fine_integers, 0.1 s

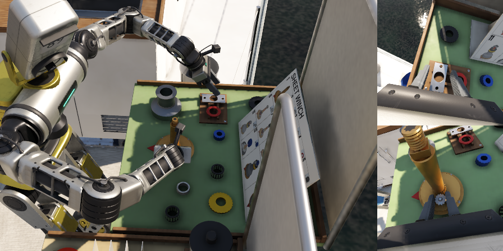R 399 83 37, -14 69 -70, 98 20 0, 26. L 473 380 73, 57 12 -81, 21 -98 1, 51. Base. Camera 637 -815 1184, -14 66 -74, 97 25 3
39884,8302,3726,-15525,-18989,-6432,2632,47336,37976,7294,-29154,-3140,-9464,5125,0,0,0

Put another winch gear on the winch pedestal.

39884,8302,3326,-15525,-18992,-6431,0,47307,37957,7275,-29154,-3140,-9464,5125,-18,0,0
